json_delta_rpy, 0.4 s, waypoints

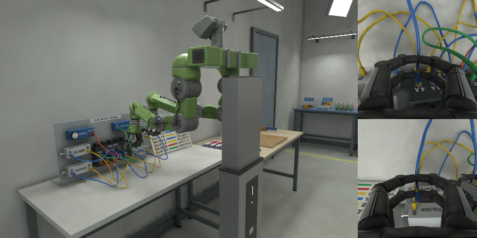R 534 -5 203, 1 0 -100, 1 100 0, 0, tips 18 -8 132, 18 7 131, -18 11 130, -18 -12 130. L 561 154 152, 0 14 -99, -1 99 14, 0, tips 18 9 131, 18 -6 132, -18 -11 129, -18 12 130. Base. Camera -654 1108 578, 65 -75 -16, -76 -65 -2

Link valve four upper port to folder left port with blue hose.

{"right": {"position": {"x": 0.4, "y": 0.0, "z": -0.1}, "rotation": {"roll": -0.6, "pitch": 0.6, "yaw": 0.0}, "thumb": {"thumb_x": 0.1, "thumb_y": 22.2, "thumb_z": -18.8}, "index": {"index_x": 0.0, "index_y": -32.1, "index_z": -29.2}, "middle": {"middle_x": 0.0, "middle_y": -28.4, "middle_z": -23.3}, "ring": {"ring_x": 0.0, "ring_y": 29.3, "ring_z": -23.9}}, "left": {"position": {"x": 13.9, "y": 6.9, "z": -25.3}, "rotation": {"roll": 0.6, "pitch": -0.7, "yaw": 0.0}, "thumb": {"thumb_x": 0.3, "thumb_y": -20.8, "thumb_z": -17.6}, "index": {"index_x": 0.0, "index_y": 31.4, "index_z": -30.3}, "middle": {"middle_x": 0.0, "middle_y": 28.3, "middle_z": -24.0}, "ring": {"ring_x": 0.0, "ring_y": -28.8, "ring_z": -23.9}}, "base": {"forward": 0.1, "left": 0.2, "turn_left": 0.0}}
